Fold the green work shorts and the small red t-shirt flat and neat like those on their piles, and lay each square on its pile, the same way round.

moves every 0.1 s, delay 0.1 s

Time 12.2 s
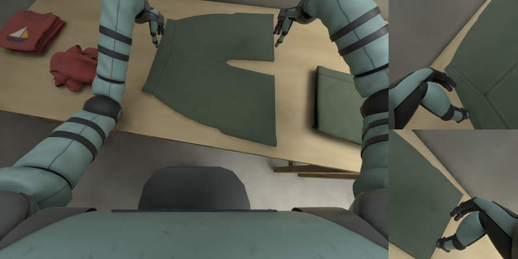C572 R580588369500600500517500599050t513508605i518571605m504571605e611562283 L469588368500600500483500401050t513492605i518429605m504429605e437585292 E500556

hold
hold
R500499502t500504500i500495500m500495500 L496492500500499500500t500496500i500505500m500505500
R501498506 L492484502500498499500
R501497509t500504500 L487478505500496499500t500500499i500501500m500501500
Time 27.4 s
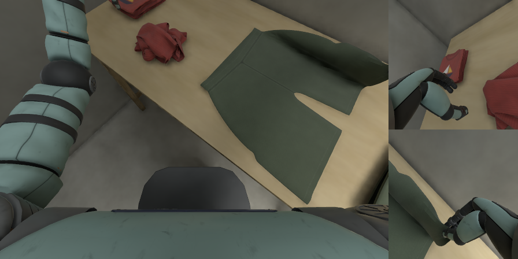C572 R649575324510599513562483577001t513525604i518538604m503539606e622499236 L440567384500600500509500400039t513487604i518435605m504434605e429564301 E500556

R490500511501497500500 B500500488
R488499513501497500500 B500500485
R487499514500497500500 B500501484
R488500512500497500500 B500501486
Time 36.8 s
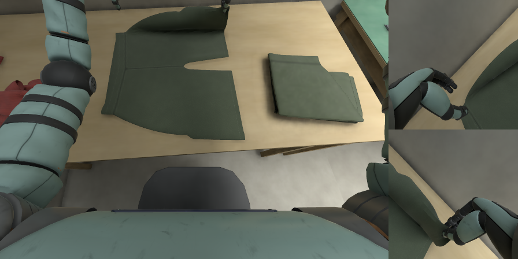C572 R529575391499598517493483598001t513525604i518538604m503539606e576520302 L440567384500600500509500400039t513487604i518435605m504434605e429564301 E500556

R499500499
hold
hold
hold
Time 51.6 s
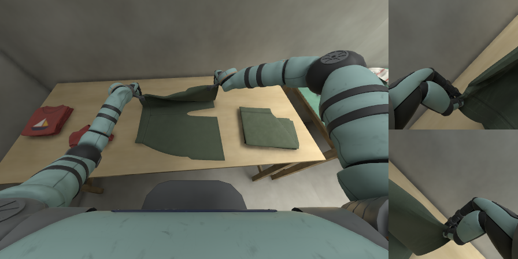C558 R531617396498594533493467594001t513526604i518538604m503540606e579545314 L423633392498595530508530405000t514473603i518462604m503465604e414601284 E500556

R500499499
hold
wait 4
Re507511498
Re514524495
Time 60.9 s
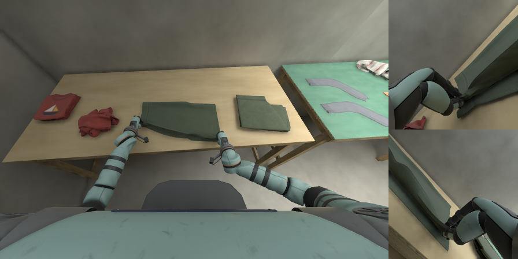C558 R535657336496584554494446584000t513526604i518538604m503540606e600613255 L424657360496584554506554416000t514473603i518462604m503464604e420621244 E500556

R499501506 L500501500
R500501504
hold
hold
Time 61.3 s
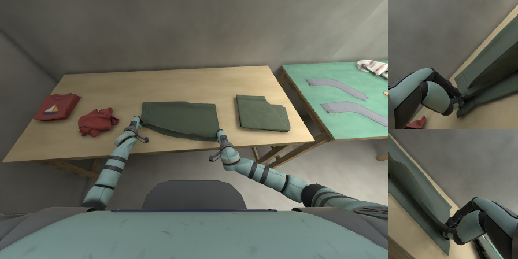C558 R535657338496584554494446584000t513526604i518538604m503540606e599613257 L424657360496584554506554416000t514473603i518462604m503464604e420621244 E500556

hold
L500501500
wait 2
Rt504533485i497481489m502489493 Lt503471486i497518489m501506496
Rt502518494i499498498m501501497 Lt501485495i499503497m500494500
Rt500499499i500515501m500516499 Lt499503500i500483502m500483502
Rt499491500i500520501m500518499 Lt499510501i500479501m500480502
Rt499488501i500520500m501517499 Lt499514502i500479500m500483500
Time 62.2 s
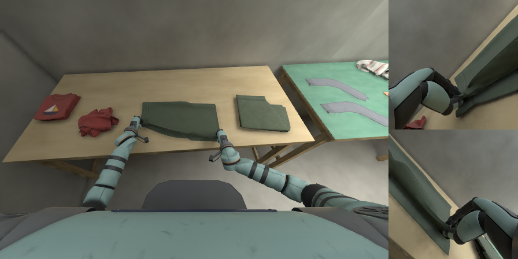C558 R535657338496584554494446584004t513528604i518543605m503545606e599613257 L424657360496584554506554416000t514471603i518457605m503458604e420621245 E500556

Ri500512500m501509500 Lt499509501i500488500m500488500
Rt500497501i500504500 Li500496500m500494500
Li500501500
Rt500501500i500499500
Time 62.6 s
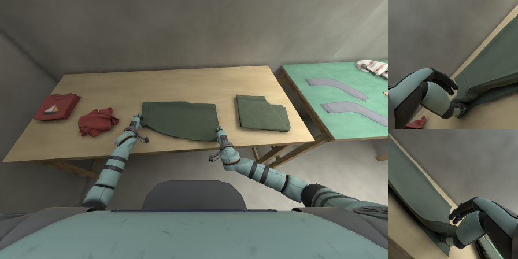C558 R535657338496584554494446584031t512517605i518562605m504561605e599613257 L424657360496584554506554416030t512482604i518438605m503440605e420621245 E500556

Rm500499500
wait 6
R500500497 L500500497
R500499491 L500499492
R501497486 L499497488
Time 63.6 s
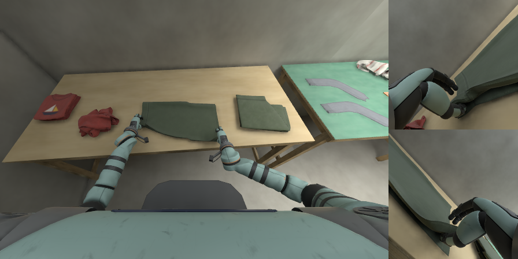C558 R535657338496584554494446584030t512518605i518561605m504560605e599613256 L424657359496584554506554416030t512482604i518439605m503439605e420621244 E500556

R502495483e507498491 L499495485t500499500
R501493485499500500500 L498492485499500499500
R500489489496500500500 L496489487497500499500
R500485492493500499500 L494486489495500500500
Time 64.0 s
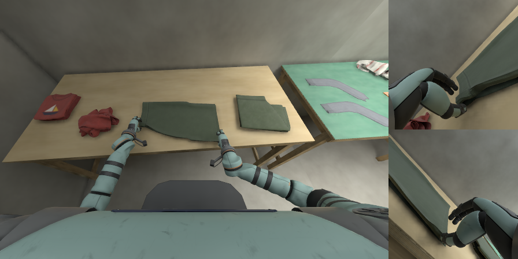C558 R535655332496584554494446584030t512518605i518561605m504560605e601612253 L424655353496584554506554416030t512482604i518439605m503439605e418621238 E500556

R500481494492500499500 L494484491494500500500
R499478495493500500500 L494482493495500499500
R498476497493500500500e503497508 L493480494495500499500
R498478498494500499500e502497509 L493481496496500500500
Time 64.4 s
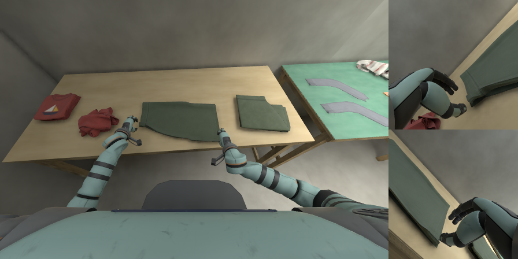C558 R535647328497590544493456589030t512518605i518561605m504560605e604611252 L421648349497588547507547412030t512482604i518439605m503439605e410617236 E500556

R498482499496500499500 L495485498497500500500
R499488500497500500500 L497490499498500500500
R500495500
hold
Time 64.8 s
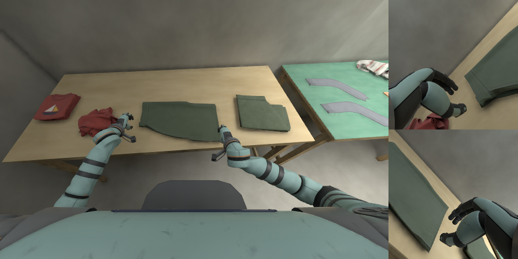C558 R535639328497593537493463592030t512518605i518561605m504560605e604610255 L419641348497591542507542410030t512482604i518439605m503439605e405615236 E500556

hold
B500500499
B503501492
B508504480
B513507466
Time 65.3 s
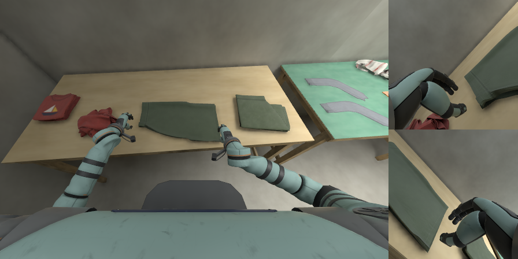C558 R535638328497593537493463592030t512518605i518561605m504560605e604610256 L419640348497591542507543410030t512482604i518439605m503439605e404615237 E500556

B518509453
B522510443
B525511436
B526512431
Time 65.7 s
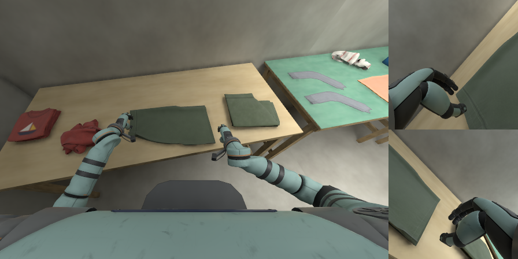C558 R535638328497593537493463592030t512518605i518561605m504560605e604610255 L419641348497591542507542410030t512482604i518439605m503439605e405615237 E500556

B527512429
B527511430
B525511435
B522510443
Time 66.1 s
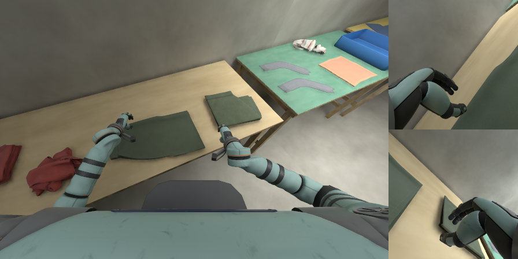C558 R535638328497593537493463593030t512518605i518561605m504560605e604610255 L419641348497591542507542410030t512482604i518439605m503439605e405615237 E500556

B518509452
B513506464
B508504478
hold
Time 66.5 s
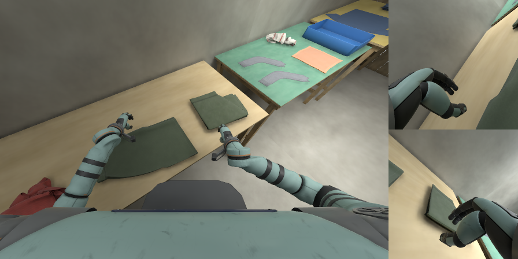C558 R535638327497593537493463593030t512518605i518561605m504560605e604610254 L419641347497591542507542410030t512482604i518439605m503439605e405615236 E500556

hold
L499499497t500501500i500499500m500499500 B500500500
L495500494499503500500t500507500i500493500m500494500
L489501490498506501500t500510500i500490500m500490500
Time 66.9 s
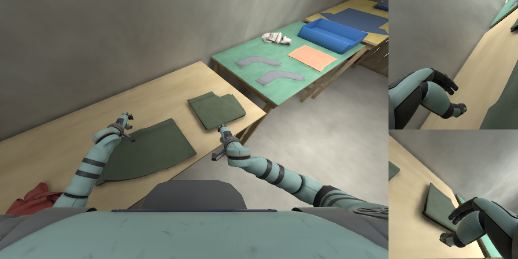C558 R535638328497593537493463592030t512518605i518561605m504560605e604610255 L419641348497591542507542410030t512482604i518439605m503439605e404614237 E500556

L483501483497509502500
L480500478496512502500
L477500475495514502500
L477501474495515502500
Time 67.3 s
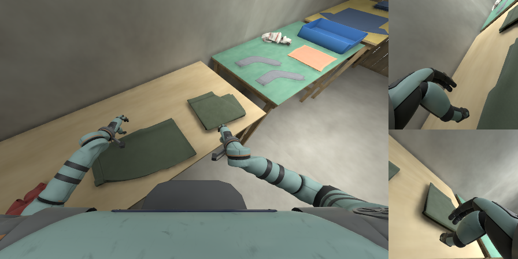C558 R535638328497593537493463593030t512518605i518561605m504560605e604610255 L412641340500592538493538408048t512491604i518430605m503430605e390604232 E500556

L478502474495516502500
L479502475495516502500
L480502475495515502500
L482502475495515502500
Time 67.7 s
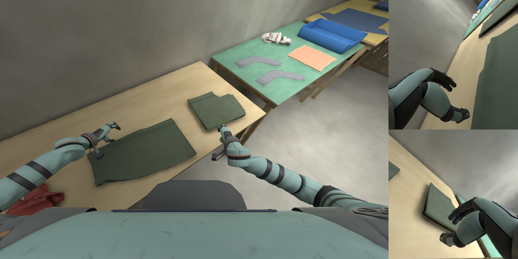C558 R535638328497593537493463593030t512518605i518561605m504560605e604610255 L403641329505595531470531410049t512491604i518430605m503429605e373577231 E500556

L482502475495516502500
L480501475494515503500
L480501474494515503500
L484503474494516502500
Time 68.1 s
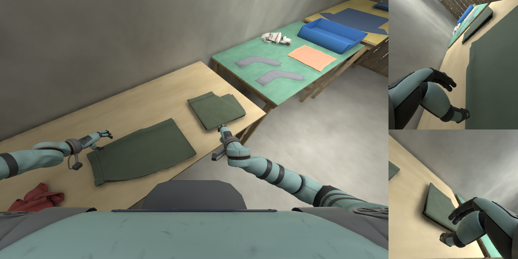C558 R535638328497593537493463593030t512518605i518561605m504560605e604610255 L394642318507597523449523417049t512491604i518430605m503429605e367550244 E500556

L486504474494516502500
L487505475494516502500
L488505476494515502500
L489506477495515503500
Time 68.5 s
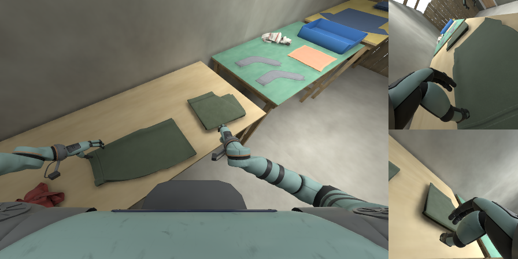C558 R535638328497593537493463593030t512518605i518561605m504560605e604610255 L387643306508599513430515430049t512491604i518430605m503429605e368543247 E500556

L490510479496513503500
L492515480497509502500
L494519484498505501500
L497520489499503501500
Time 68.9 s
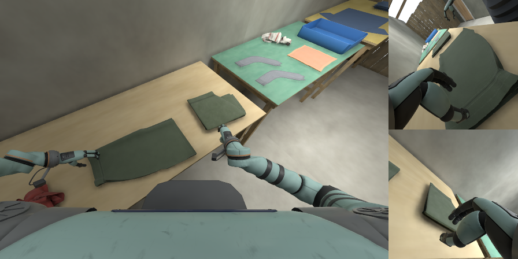C558 R535638328497593537493463593030t512518605i518561605m504560605e604610255 L382648296506600506418509444049t512491604i518430605m503429605e368544247 E500556

L499512494
hold
hold
hold
hold
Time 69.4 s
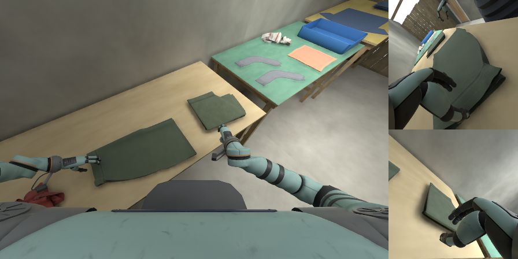C558 R535638328497593537493463593030t512518605i518561605m504560605e604610255 L381653293506600505416507446049t512491604i518430605m503429605e368548248 E500556

L500501500
L500501501
hold
hold
hold
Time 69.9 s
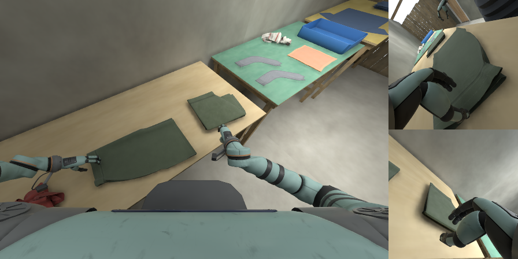C558 R535638328497593537493463593030t512518605i518561605m504560605e604610255 L381653294506600505416507446049t512491604i518430605m503429605e368549248 E500556

L501502499
L500505499
L500509499
L500511499
L500511499
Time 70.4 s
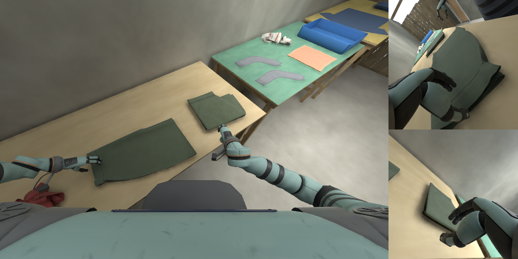C558 R535638328497593537493463593030t512518605i518561605m504560605e604610255 L381656293506600505416507446049t512491604i518430605m503429605e368550248 E500556

L500511500
L499509500
L500506499
L501503500
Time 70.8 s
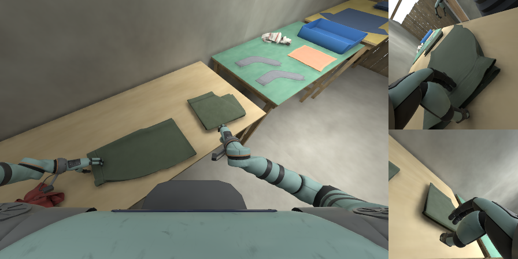C558 R535638328497593537493463593030t512518605i518561605m504560605e604610255 L381660293506600505416507446049t512491604i518430605m503429605e368555249 E500556

hold
L500503500
Lt501500501
Lt501496500i500503500m500503500
Lt500494500i500506500m500505500
Lt500495500
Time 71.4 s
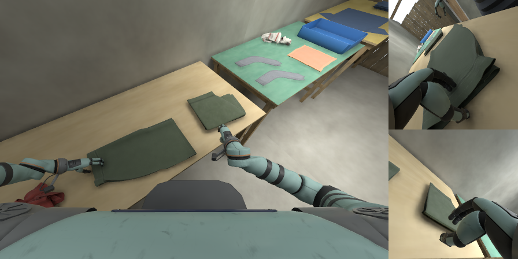C558 R535638328497593537493463593030t512518605i518561605m504560605e604610255 L381660294506600505416507446049t512492605i518430605m503429605e368555249 E500556

Lt500495500i500505500m500505500
L500503499t500495500i500505500m500505500
Li500505500
Lt500496500i500505500m500505500
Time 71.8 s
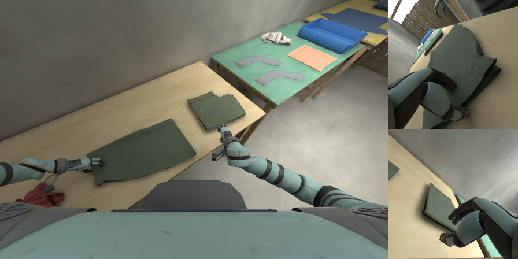C558 R534638328497593537493463593030t512518605i518561605m504560605e604610255 L381660294506600505416508446042t512488604i518433605m503432605e368555249 E500556

Lt500496500i500505500
Lt500496500i500505500m500505500
Lt500496500i500505500
Lt500496500i500505500m500505500
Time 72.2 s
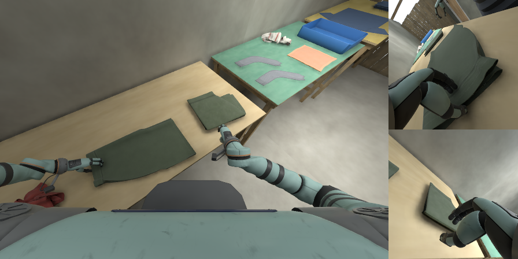C558 R534638328497593537493463593030t512518605i518561605m504560605e604610255 L381660294506600505416508446036t512484605i518436605m503435605e368555249 E500556

L499503499499500501500t500496500i500506500
Lt500495500m500505500
Li500507500m500499500
Lt500495500i500507500m500499500
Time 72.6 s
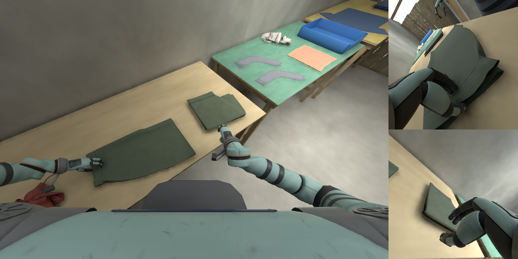C558 R534638328497593537493463593030t512518605i518561605m504560605e604610255 L381660294506600505416508446030t512480605i518438606m503437605e368555249 E500556

Lt500495500i500503499
Lt500495500
Lt500495500
Lt500494499i500502499
Lt500493499
Li500501500
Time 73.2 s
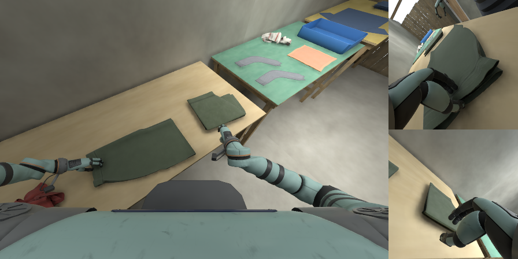C558 R535638328497593537493463593030t512518605i518561605m504560605e604610255 L381660294506600505416508446025t512474605i518437605m503436605e368555249 E500556

Li499500500
Lt500495500
Li500501500m500500501
Lt500495500
Lt501493499i500501500
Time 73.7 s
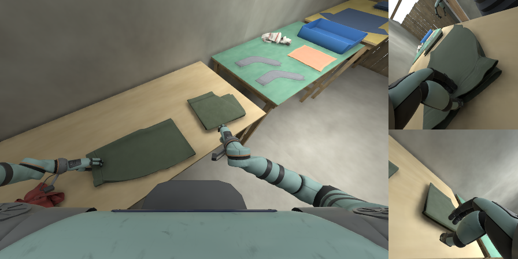C558 R535638328497593537493463592030t512518605i518561605m504560605e604610255 L381660294506600505416507446023t512471605i518436605m503435605e368555249 E500556

Lt500492499m500501500
Lt501491497i500505499m500503499
Lt502479491i500514497m500508498
Lt505468482i499522494m500513497
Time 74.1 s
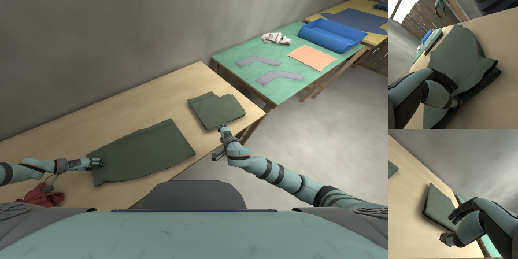C558 R535638328497593537493463592030t512518605i518561605m504560605e604610255 L381660293506600505416507446017t513466605i518437605m503435605e368555249 E500556

Lt504471482i499522493m500513497
Lt504477484
hold
Lt504477485i500520494
hold
hold
Li499521493
hold
Lm501510497
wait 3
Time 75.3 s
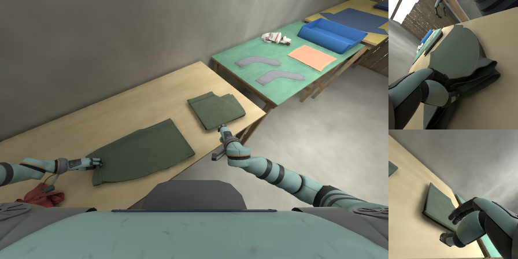C558 R534638328497593537493463593030t512518605i518561605m504560605e604610255 L381660294506600505416508446003t514456601i517441605m504440604e368555249 E500556

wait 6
L499498499
L500492499
L502485501499500501500t503476484
L504480502
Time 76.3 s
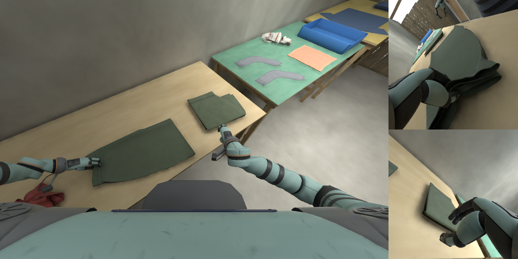C558 R535638328497593537493463593030t512518605i518561605m504560605e604610255 L382658293506600504416507446002t514456601i517442605m504442604e368553249 E500556

L507478502499500501500i500521493
L508477503499500502500
L510478505499500502500
L512479507499500501500t503475484
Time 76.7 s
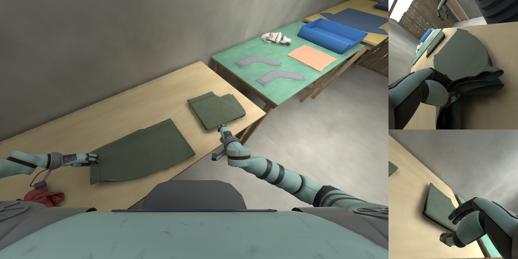C558 R535638328497593537493463593030t512518605i518561605m504560605e604610255 L384648295503600503416504446001t514457601i518442605m504443604e368544247 E500556

L513481508499500501500
L513484508499500502500m500508497
L512488507t503475483
L510491505i499522492
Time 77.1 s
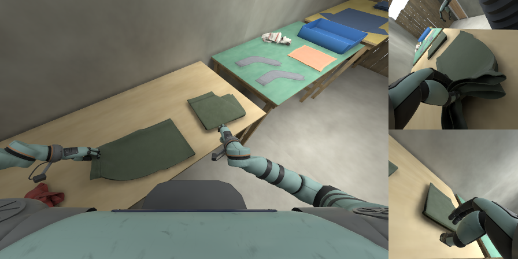C558 R535638328497593537493463593030t512518605i518561605m504560605e604610255 L390640298500600501416501446001t515456602i518442605m504443604e369537246 E500556

L505495503500500500500
hold
hold
hold
hold
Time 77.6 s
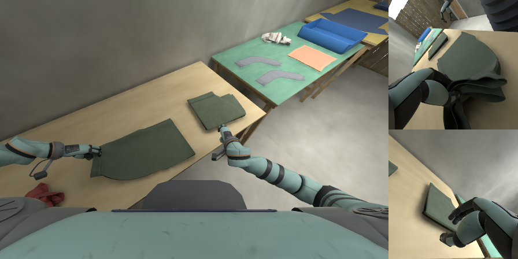C558 R535638328497593537493463593030t512518605i518561605m504560605e604610255 L391638300500600501416500446001t514456602i518442605m504443604e369536246 E500556

L501501499
hold
hold
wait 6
L504494502499500501500
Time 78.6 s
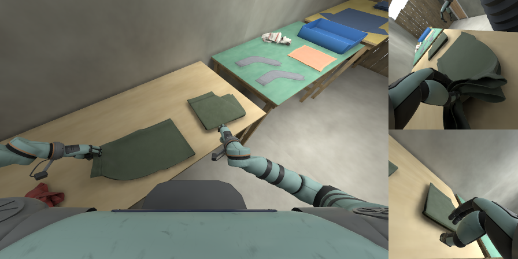C558 R535638328497593537493463593030t512518605i518561605m504560605e604610255 L391638299500600501416500446001t514456602i518442605m504443604e369536246 E500556

L508486504
L512480507499500501500
L515476509499500502500
L517474510499500502500
